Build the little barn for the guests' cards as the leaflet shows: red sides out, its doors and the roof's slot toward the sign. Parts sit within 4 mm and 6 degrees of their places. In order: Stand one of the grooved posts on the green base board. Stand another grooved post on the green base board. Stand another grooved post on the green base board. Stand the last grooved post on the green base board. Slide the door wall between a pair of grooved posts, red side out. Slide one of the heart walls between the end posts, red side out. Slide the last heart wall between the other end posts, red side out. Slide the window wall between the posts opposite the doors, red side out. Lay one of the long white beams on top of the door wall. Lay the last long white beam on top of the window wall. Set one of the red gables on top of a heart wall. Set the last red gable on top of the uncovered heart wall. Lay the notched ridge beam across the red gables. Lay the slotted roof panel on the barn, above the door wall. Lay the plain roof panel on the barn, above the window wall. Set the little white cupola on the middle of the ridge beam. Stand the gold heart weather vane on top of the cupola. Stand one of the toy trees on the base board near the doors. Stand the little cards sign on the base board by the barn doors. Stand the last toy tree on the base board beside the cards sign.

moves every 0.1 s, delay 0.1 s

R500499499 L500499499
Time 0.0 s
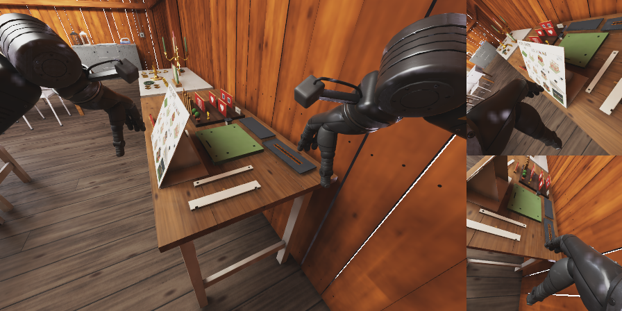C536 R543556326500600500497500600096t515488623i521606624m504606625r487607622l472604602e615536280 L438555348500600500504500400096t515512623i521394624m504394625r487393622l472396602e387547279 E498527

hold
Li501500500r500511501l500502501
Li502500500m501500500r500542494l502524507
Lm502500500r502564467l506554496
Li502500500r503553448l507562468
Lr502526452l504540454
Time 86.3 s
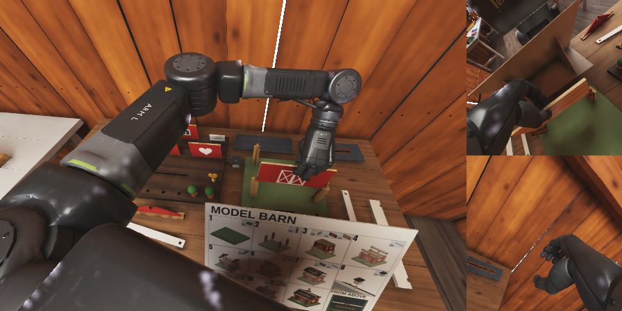C553 R626533293510587549518450585040t515520624i521574625m504574625r488575622l473577609e629546185 L546603323497599514519486597001t517459624i522443623m505444620r490460566l478461560e480547335 E522551

L498493500500501496500
L497494500500501497500
L498496500500500498500
L499498499
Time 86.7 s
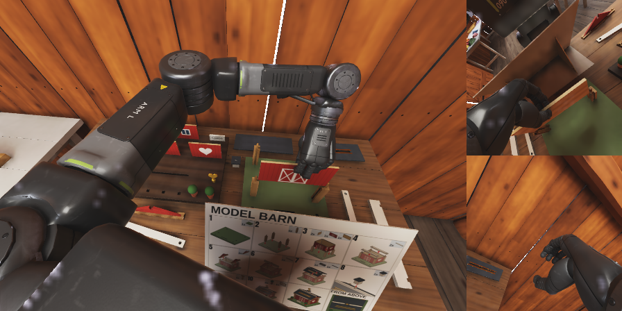C553 R626533293510587549518450585040t515520624i521574625m504574625r488575622l473577609e629546185 L546601323502599514519486597001t517459624i522443623m505444620r490460566l478461560e478547335 E522551

hold
hold
hold
hold
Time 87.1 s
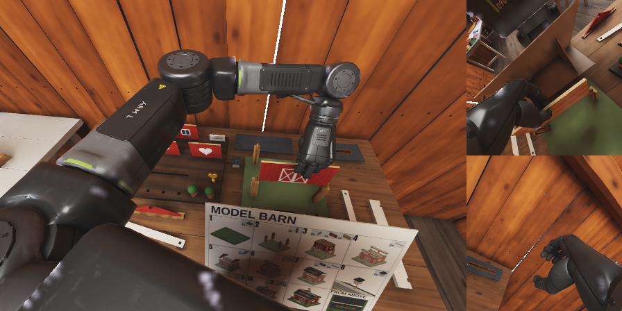C553 R626533293510587549518450585040t515520624i521574625m504574625r488575622l473577609e629546185 L546601323502599514519486597001t517459624i522443623m505444620r490460566l478461560e478547335 E522551

L499501500500500502500
L499504500
L499505500
L499505500
L499505499
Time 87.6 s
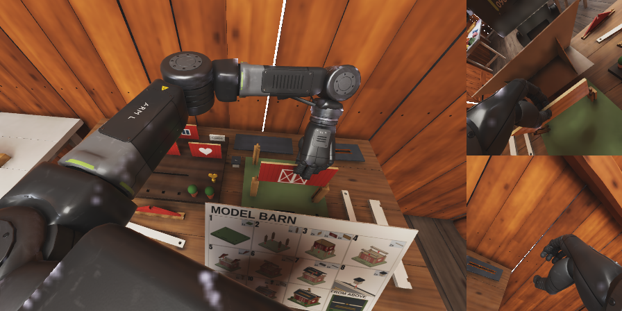C552 R626533293510587549518450585040t515520624i521574625m504574625r488575622l473577609e629546185 L546602323500599514519486597001t517459624i522443623m505444620r490460566l478461560e479548335 E522551

L498504499
hold
hold
L499499500
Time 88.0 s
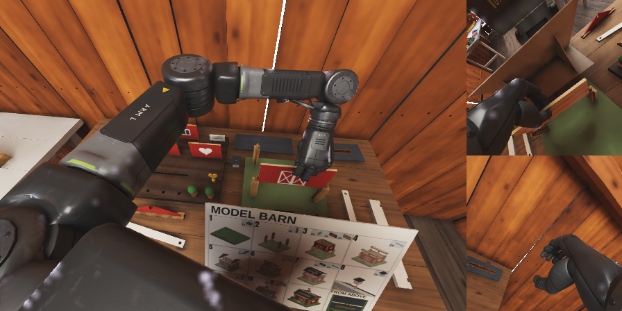C553 R626533293510586549518450585040t515520624i521574625m504574625r488575622l473577609e629546185 L546604323500599514519486597001t517459624i522443623m505444620r490460566l478461560e479549335 E522551

hold
L499500500
L499504500e504498499
L499510500
L499517499500501500500
R498499500 L499524499
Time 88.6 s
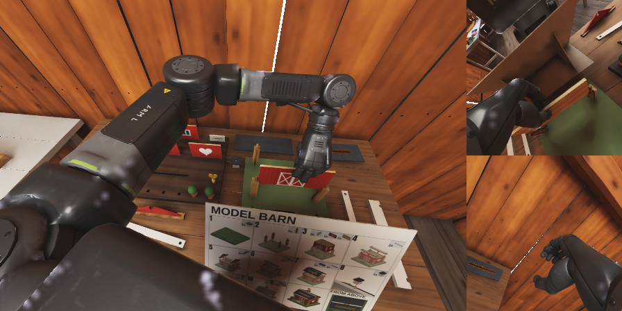C552 R626534293510587549519450585040t515520624i521574625m504574625r488575622l473577609e629546184 L546609323500599514519486597001t517459624i522443623m505444620r490460566l478461560e479550335 E522551

L499527500
L499528500
L499527500
L499526500e504512498
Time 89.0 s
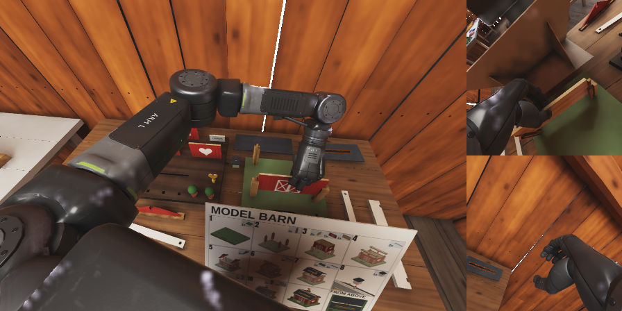C552 R626534293510587549518450585040t515520624i521574625m504574625r488575622l473577609e629546184 L546620323500599514520486597001t517459624i522443623m505444620r490460566l478461560e480557334 E522551

L499522500500500500500
L498516499
L499510499
L499506500
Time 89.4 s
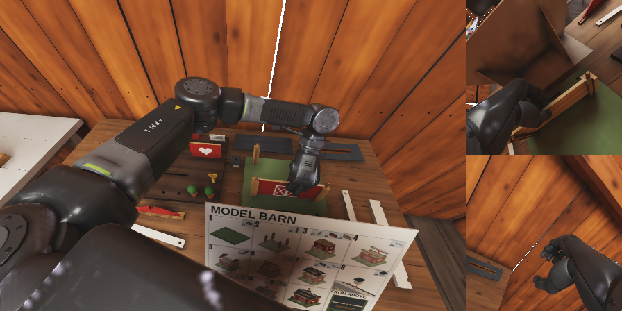C553 R625533293510586549518450584040t515520624i521574625m504574625r488575622l473577609e629546185 L546627323500599514520486597001t517459624i522443623m505444620r490460566l478461560e481559334 E522551

L499502500
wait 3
Lt500492498i500504499m500503499
Lt499500500i500501500m500501500
Lt500501500i500499500m500499500
L499499500t500501499i500498500m500498500
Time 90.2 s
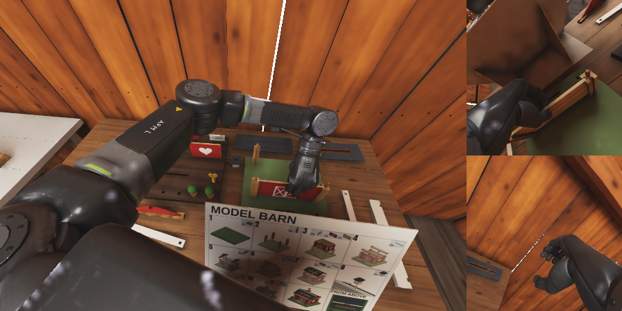C552 R625533293510586549518450585040t515520624i521574625m504574625r488575622l473577609e629546185 L546628323500599514520486597002t517461625i522443623m505444621r490460566l478461560e481560334 E522551

L499495500t500501499i500497500m500497500
L499490500t500502499i500497500m500497500
L498481500t499510500i500492501m500492502
L497475501t499510501i501492502m501492504
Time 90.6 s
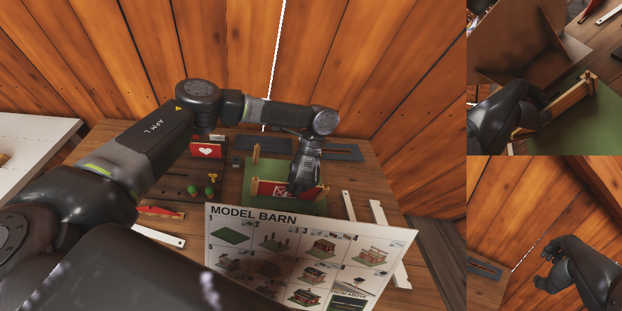C553 R625533293510587549518450585040t515520624i521574625m504574625r488575622l473577609e629546185 L546626323500599514520486597006t517462624i522440623m505441621r490460566l478461560e481560334 E522551

L490472505499499500500
L481475511t499504500i501498501e483484507
L468480520498499500500i501501501m501500501e471487510
L457484526498498500500e461490511
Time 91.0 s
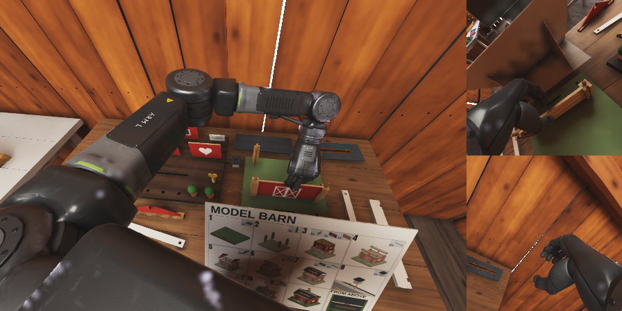C552 R625533293510586549518450584040t515520624i521574625m504574625r488575622l473577609e629546185 L543616325500599513519487597024t516472625i523432625m506434624r490460566l478461560e476555336 E522551

L449489531497498500500e454495510
L447491532497498500500e454496507
L446497533497498500500e455499504
L447501532497498500500e460501502
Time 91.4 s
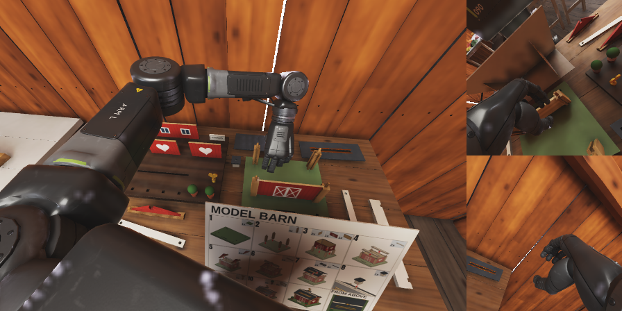C553 R625533293510586549518450584040t515520624i521574625m504574625r488575622l473577609e630546185 L522611338500600510516491598024t515473624i524434626m507434625r490460566l478461560e455551340 E522551

L447506532497498501500e462503499
L446509533497498501500e466504498
L447510533497498500500e467504496
L446510533498498500500e471505496
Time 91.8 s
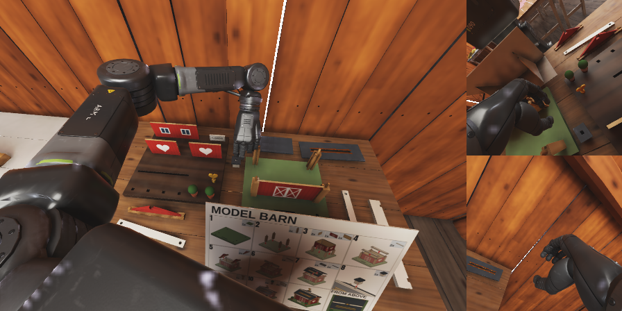C553 R626533293510586549518450584040t515520624i521574625m504574625r488575622l473577609e630546184 L504613349499600506514494599024t515473624i524434626m507434625r490460566l478461560e443553340 E522551

L447509532498498500500e476504496
L448510532497498500500e480504495
L454512528e487506497
L463513523498499500500e492506497
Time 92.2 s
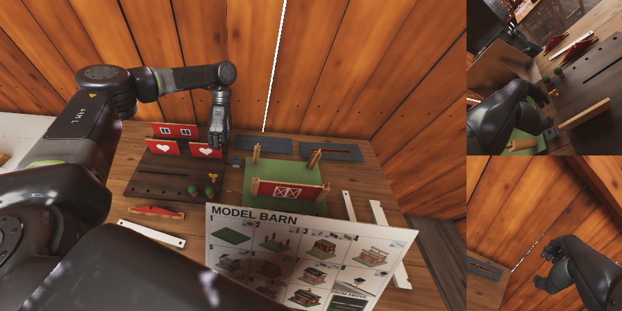C553 R626533293510587549518450585040t515520624i521574625m504574625r488575622l473577609e630546184 L483618362500600502511498599024t515473624i524434626m507434625r490460566l478461560e433554338 E522551

L476512514
L487511507
hold
hold
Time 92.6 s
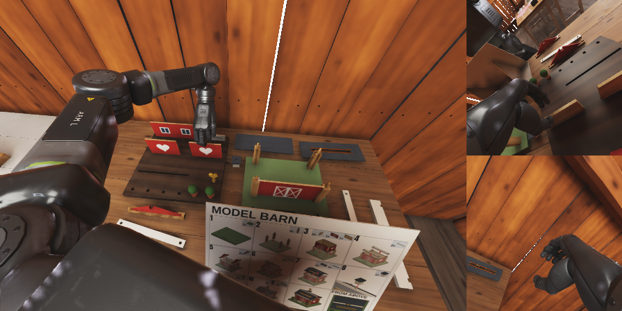C553 R626533293510586549518450585040t515520624i521574625m504574625r488575622l473577609e630546184 L472623368500600500510500599024t515473624i524434626m507434625r490460566l478461560e431557337 E522551

L500499500
hold
hold
hold
L500502500
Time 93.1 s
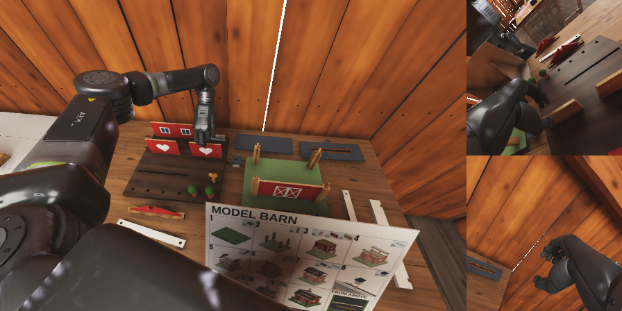C553 R626533293510586549518450585040t515520624i521574625m504574625r488575622l473577609e630546184 L472623369500600500510500599024t515473624i524434626m507434625r490460566l478461560e431557337 E522551

L500506501
L500513501
L500517501
L500517500
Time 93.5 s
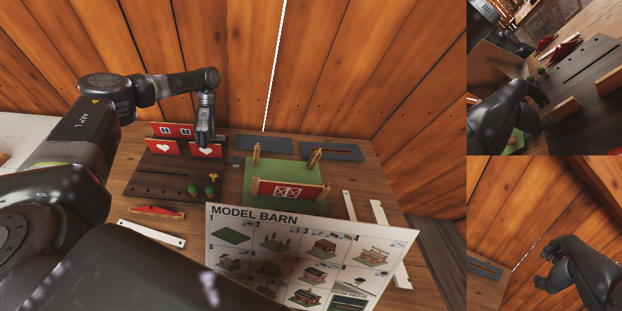C553 R626533293510586549518450585040t515520624i521574625m504574625r488575622l473577609e630546184 L473627369500600500510500599024t515473624i524434626m507434625r490460566l478461560e432558338 E522551

L500512500
L499507499
L499502500
hold
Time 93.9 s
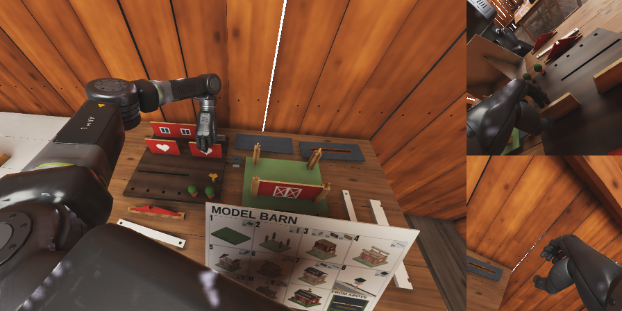C553 R626533293510587549518450585040t515520624i521574625m504574625r488575622l473577609e630546184 L473631369500600500510500599024t515473624i524434626m507434625r490460566l478461560e434561337 E522551

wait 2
Lt500492500i498504500m498506499
Lt501490500i498508498m498508497
Lt501489499i498508498m498508497
Lt502487497i499508497m499508496
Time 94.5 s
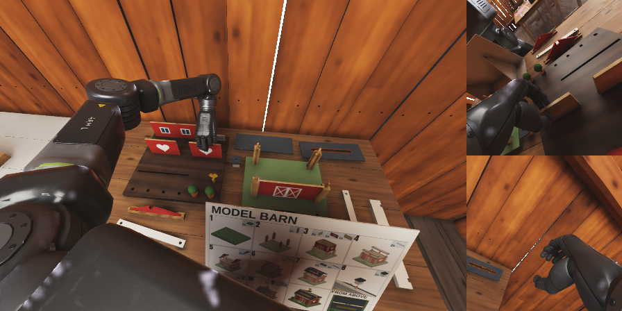C553 R626533293510587549518450585040t515520624i521574625m504574625r488575622l473577609e630546184 L473631369500600500510500599011t516466624i522439625m505440623r490460566l478461560e434561337 E522551

Lt502487497i499508497m500507496
Lt502487497i499508497m500507496
Lt501486496i500508497m501507496
Lt502482493
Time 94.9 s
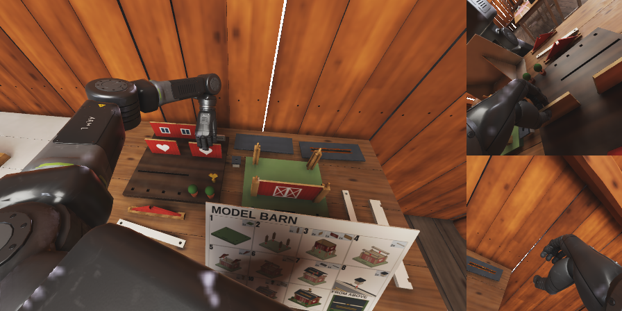C553 R626533293510587549518450585040t515520624i521574625m504574625r488575622l473577609e630546184 L473631369500600500510500599001t516460624i522443623m504443621r490460566l478461560e434561337 E522551

Lm501507496
hold
Li499508496
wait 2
L499495499
L499490499
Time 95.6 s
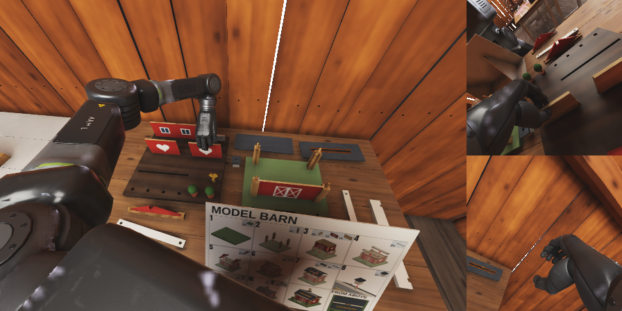C553 R626533293510587549518450585040t515520624i521574625m504574625r488575622l473577609e630546184 L473631369500600500510500599001t517459624i522443623m505443621r490460566l478461560e434561337 E522551

L499482500
L501476499
L505470497500497500500e498484502
L512465495500494500500
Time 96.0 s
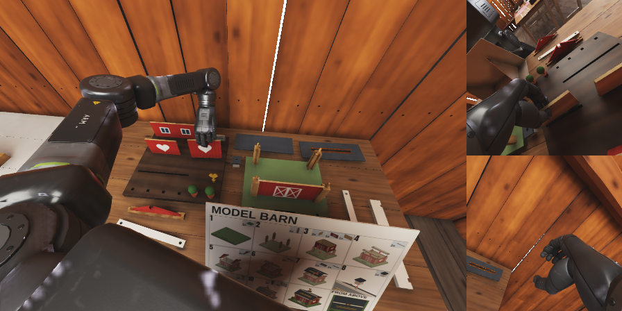C553 R626533293510587549518450585040t515520624i521574625m504574625r488575622l473577609e630546184 L473624369500600500510500600001t517459624i522443623m505444621r490460566l478461560e432557337 E522551

L522462493501491500500
L530460490501488500500
L536458488501485501500
L538458487500483501500e509481502
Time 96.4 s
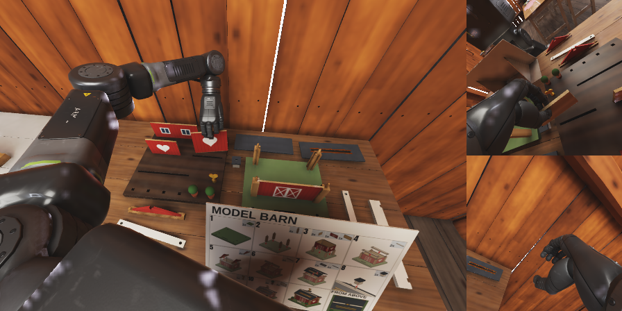C553 R626533293510587549518450585040t515520624i521574625m504574625r488575622l473577609e630546184 L481611367500600501499499600001t517459624i522443623m505444621r490460566l478461560e432552338 E522551

L541460486500482500500
L543465485501482500500
L546474484501481500500
L550482483501479500500e517490503
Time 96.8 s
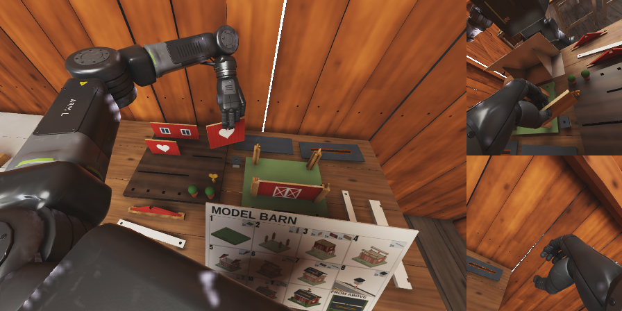C553 R626533293510587549518450585040t515520624i521574625m504574625r488575622l473577609e630546184 L500595361498600502472497596001t517459624i522443623m505444621r490460566l478461560e438545339 E522551

L553491483501477501500e520491502
L554497482501476501500e521494502
L556498482501476500500e523496502
L556500482501476500500e524496501
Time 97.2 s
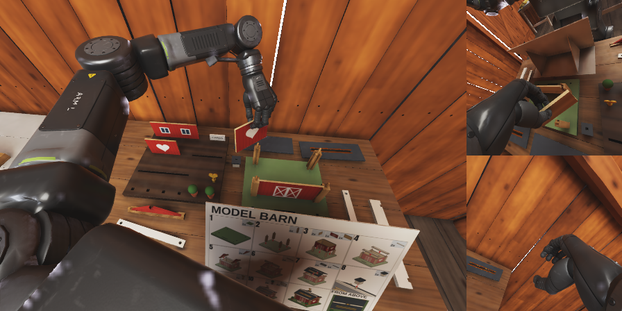C553 R626533293510586549518450584040t515520624i521574625m504574625r488575622l473577609e630546184 L518591354496600503447495585001t517459624i522443623m505444621r490460566l478461560e444542339 E522551

L555500482501476500500e527495500
L556500482501476501500e529493498
L556500482501476501500e534492497
L556499482501476501500e536487494
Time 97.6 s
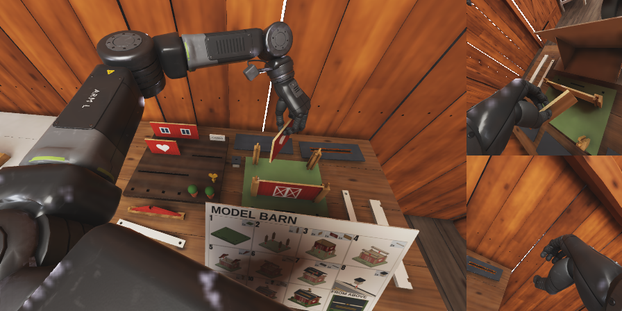C553 R626533293510587549518450585040t515520624i521574625m504574625r488575622l473577609e630546184 L544591346493600501420493560001t517459624i522443623m505444621r490460566l478461560e458539339 E522551

L556499482501476500500e538487492
L554501483501477501500e541488489
L547503486501479500500e539491489
L539505489501483500500e532492488
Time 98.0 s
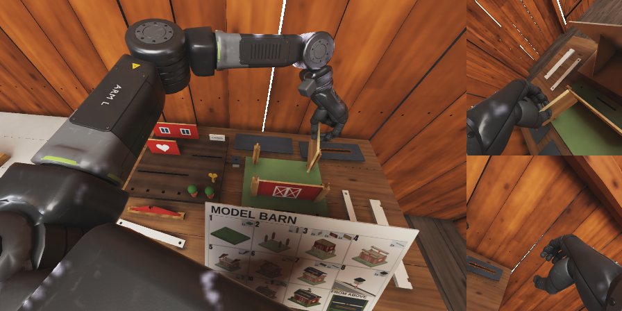C553 R626533293510587549518450585040t515520624i521574625m504574625r488575622l473577609e629546185 L566591339491600499406492532001t517459624i522443623m505444621r490460566l478461560e474534335 E522551

L525507493501489500500
L511507496500494500500
L503504499
hold
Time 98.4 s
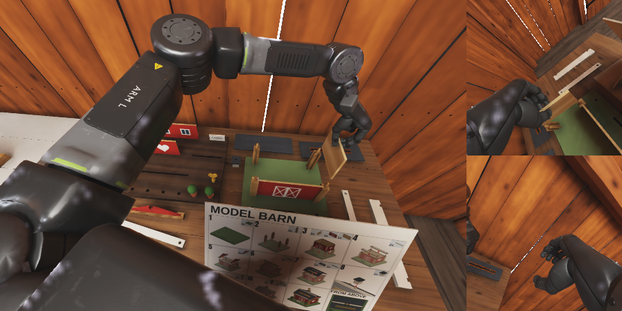C553 R625533293510587549519450585040t515520624i521574625m504574625r488575622l473577609e629546185 L575594336491600498402491519001t517459624i522443623m505444621r490460566l478461560e480534333 E522551

hold
hold
hold
L499502501501501502500
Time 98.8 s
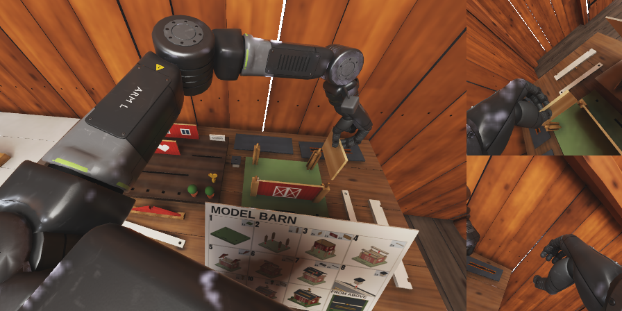C553 R625533293510586549518450585040t515520624i521574625m504574625r488575622l473577609e629546185 L575594336491600498402491518001t517459624i522443623m505444621r490460566l478461560e480534333 E522551

L500506502501502503500
L500509501501502502500
L499511500
L498512500
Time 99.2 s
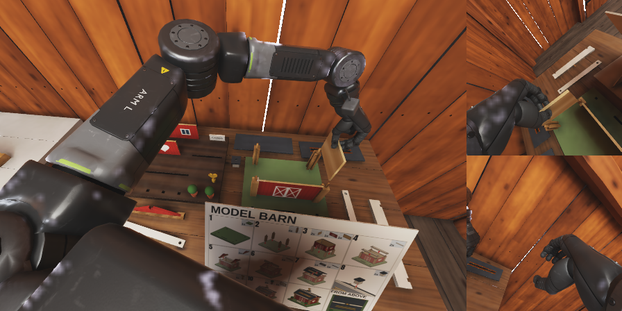C553 R625533293510587549518450585040t515520624i521574625m504574625r488575622l473577609e629546185 L575596337488599499403488520001t517459624i522443623m505444621r490460566l478461560e482535332 E522551

L498512500500500500500
L498507500
L499502500
hold
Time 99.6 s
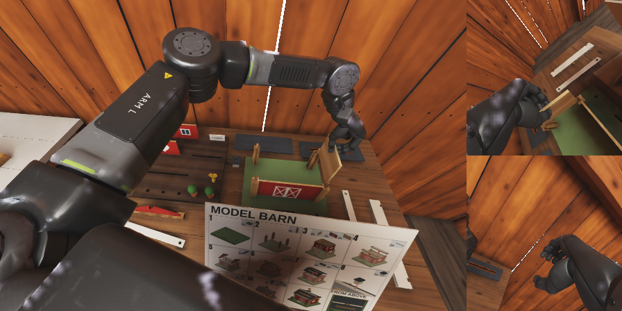C553 R625533293510587549518450585040t515520624i521574625m504574625r488575622l473577609e629546185 L575601337488599500403488521001t517459624i522443623m505444621r490460566l478461560e482538333 E522551

hold
L499499499
L499501499
L498502499
L498504500
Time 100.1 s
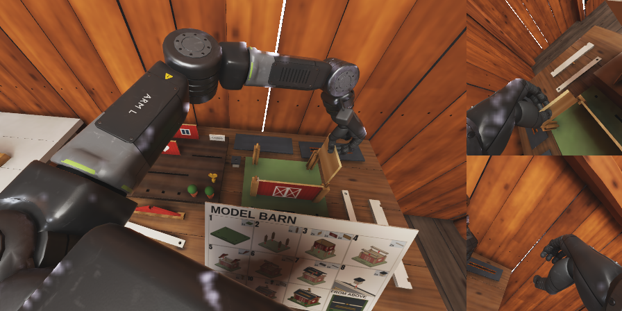C553 R625533293510587549518450585040t515520624i521574625m504574625r488575622l473577609e629546185 L575602337488599500403488521001t517459624i522443623m505444621r490460566l478461560e482539333 E522551

L498504500
L499505500
L499504499
hold
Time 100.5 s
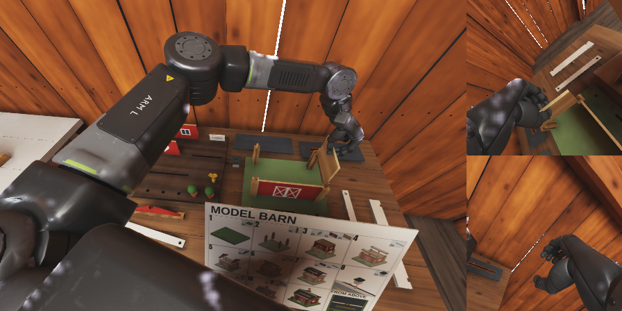C553 R625533293510587549518450585040t515520624i521574625m504574625r488575622l473577609e629546185 L575604337488599500403488520001t517459624i522443623m505444621r490460566l478461560e482540333 E522551

hold
hold
L498503500
L498509500
L499518500e504507499
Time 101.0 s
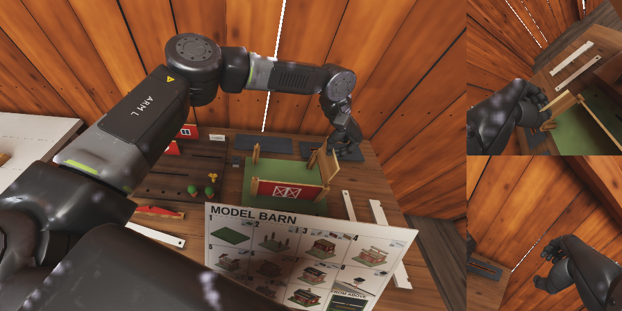C553 R625533293510587549518450585040t515520624i521574625m504574625r488575622l473577609e629546185 L575605337488599500403488520001t517459624i522443623m505444621r490460566l478461560e482540333 E522551

L499524500
L499528499
L498528499
L498527500
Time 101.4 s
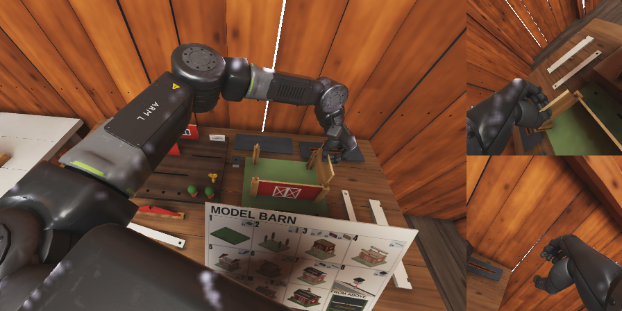C553 R625533293510587549518450585040t515520624i521574625m504574625r488575622l473577609e629546185 L575614337488599499403488520001t517459624i522443623m505444621r490460566l478461560e483545333 E522551

L499525500500500500500
L499522499
L499517499
L499510500
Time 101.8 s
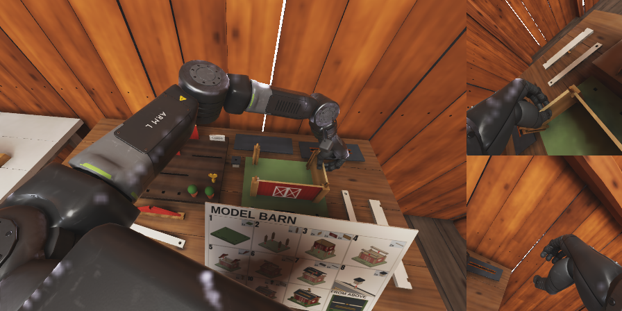C553 R625533293510587549518450585040t515520624i521574625m504574625r488575622l473577609e629546185 L575625337488599499403488521001t517459624i522443623m505444621r490460566l478461560e485552333 E522551

L499505500e504503499
L499502500e503500499
Le502498499
hold
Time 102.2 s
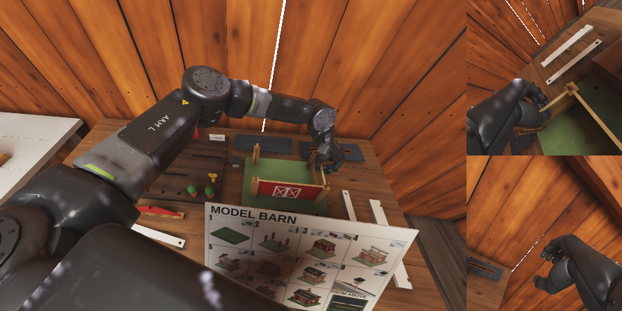C553 R625533293510587549518450585040t515520624i521574625m504574625r488575622l473577609e629546185 L575628337488599499403488520000t517459624i522443623m505444620r490460566l478461560e485553332 E522551

hold
Lt501487495i499506498m500505498
Lt500496498i500502499m500502499
Lt500501500i500499500m500499500
L498499500t500501500i500499500
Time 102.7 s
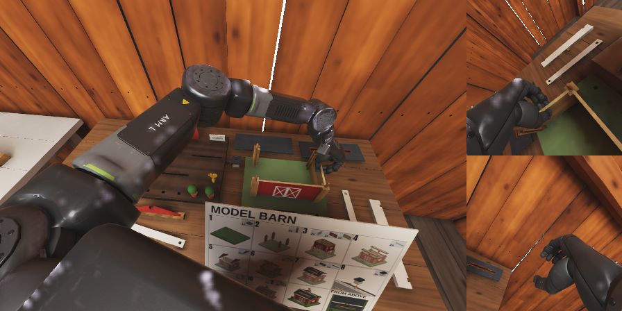C553 R625533293510586549518450585040t515520624i521574625m504574625r488575622l473577609e629546185 L575628337488599500403488520001t517460624i522443623m505444621r490460566l478461560e485553332 E522551

L498495500t500501500i500498500m500498500
L499490500t500502500i500497500m500497500
L499482500t500507500i500494501m500494501
L497476500t499510500i501492502m501492503
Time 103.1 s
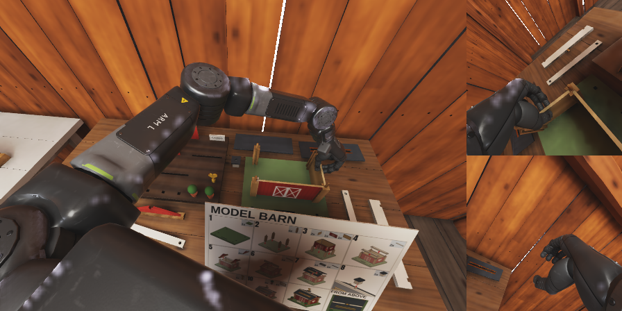C553 R625533293510587549518450585040t515520624i521574625m504574625r488575622l473577609e629546185 L575625337488599499403488520008t517463624i522439623m505440621r490460566l478461560e485551333 E522551

L491474502500498500500t498509500m501493504
L482476504500495500500i501497501
Re500500498 L467481507500490499500i501500501m500499502e468473510
L454487511500486499500m500500501e457468510
